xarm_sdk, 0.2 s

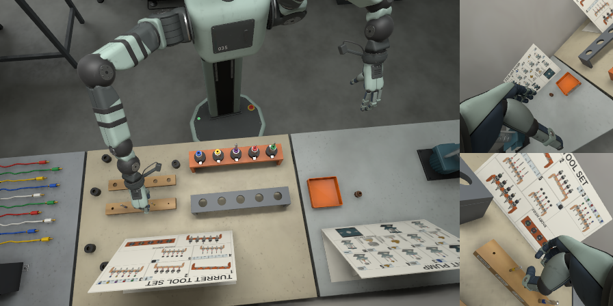R 561 -426 101, 0 0 -100, 99 -13 -1, 11, tips 14 23 91, 14 56 92, 6 37 62, -9 34 55. L 430 344 355, 0 0 -100, -100 0 0, 81, tips 13 10 103, 18 -89 104, 3 -89 105, -11 -90 102. Base. Camera 785 -162 1087, -33 7 -94, 23 97 0
right.set_servo_cartesian([561.4, -426.1, 101.3, -179.7, -0.1, 82.6])
right.set_gripper_position(111)
right.move_thumb(14.4, 23.0, 90.5)
right.move_index(14.4, 55.6, 91.5)
right.move_middle(5.7, 36.7, 62.5)
right.move_ring(-8.5, 33.9, 55.3)
left.set_servo_cartesian([429.6, 344.4, 354.6, 179.9, 0.0, -90.0])
left.set_gripper_position(850)
left.move_thumb(12.6, 10.3, 103.3)
left.move_index(17.7, -89.0, 104.3)
left.move_middle(3.4, -89.5, 105.3)
left.move_ring(-10.5, -90.1, 102.1)
base.move(0.0, 0.0, 0.0)

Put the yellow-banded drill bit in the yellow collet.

right.set_servo_cartesian([561.1, -426.5, 79.3, -180.0, 0.3, 82.6])
right.set_gripper_position(110)
right.move_thumb(14.5, 22.7, 90.4)
right.move_index(14.4, 55.6, 91.4)
right.move_middle(5.7, 36.7, 62.6)
right.move_ring(-8.5, 33.9, 55.4)
left.set_servo_cartesian([429.4, 344.5, 354.7, 179.9, -0.1, -90.0])
base.move(0.0, -0.2, 0.0)
